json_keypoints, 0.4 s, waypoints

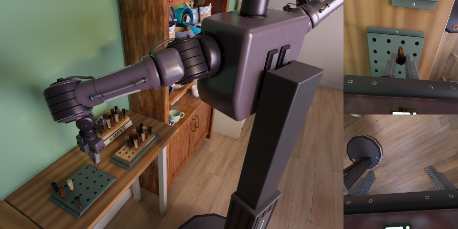R 193 -589 491, 0 0 -100, 0 -100 0, 110. L 406 422 122, 1 0 -100, -92 -39 -1, 18. Base. Camera -357 598 839, 65 -51 -56, -61 -79 1
{"right": {"points": [193.2, -588.8, 610.7, 192.9, -523.7, 490.7, 192.9, -653.7, 490.6]}, "left": {"points": [405.3, 422.0, 241.5, 388.5, 414.9, 121.4, 423.4, 429.5, 121.6]}, "base": [0.0, 0.0, 0.000]}

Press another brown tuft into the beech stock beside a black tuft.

{"right": {"points": [192.9, -589.7, 610.3, 192.6, -524.5, 490.4, 192.6, -654.5, 490.2]}, "left": {"points": [465.6, 291.4, 236.5, 456.9, 287.7, 116.5, 475.4, 295.4, 116.5]}, "base": [0.1, 0.0, 0.000]}
